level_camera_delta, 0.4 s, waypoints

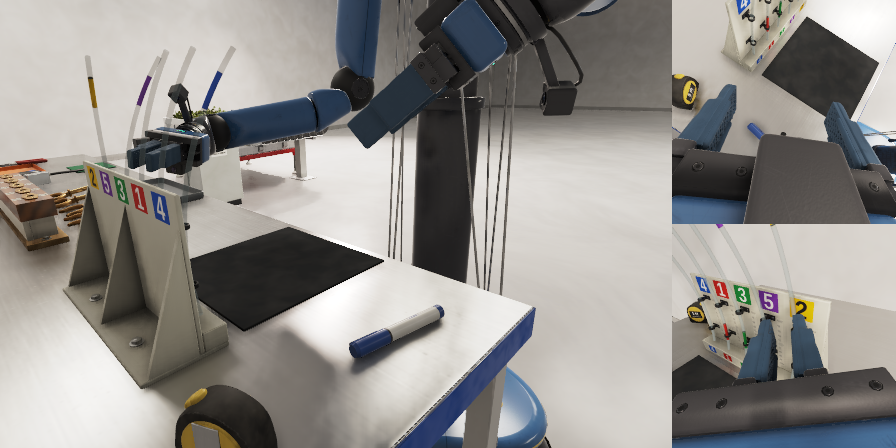R -299 106 626, -20 6 -98, -97 -16 19, 20. L 44 39 413, -72 64 26, 34 0 94, 94. Base. Camera 1133, -1 33 94, 100 3 0

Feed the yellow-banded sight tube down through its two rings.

R499499501 L500500501 B500500500
